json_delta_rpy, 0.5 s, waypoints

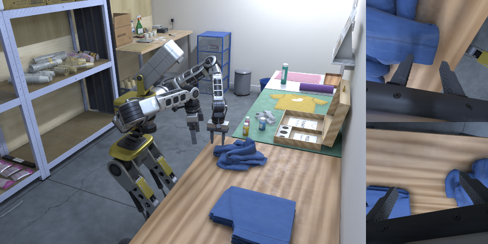R 381 -139 221, 10 2 -99, -29 96 -1, 110. L 402 106 62, 0 0 -100, -99 -13 0, 48. Base. Camera 879 -1282 893, -40 81 -44, 90 43 -3

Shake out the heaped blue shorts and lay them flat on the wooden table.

{"right": {"position": {"x": 0.0, "y": -0.1, "z": 0.0}}, "left": {"position": {"x": -2.3, "y": 1.9, "z": -21.2}, "rotation": {"roll": 0.4, "pitch": -0.4, "yaw": 0.8}}}
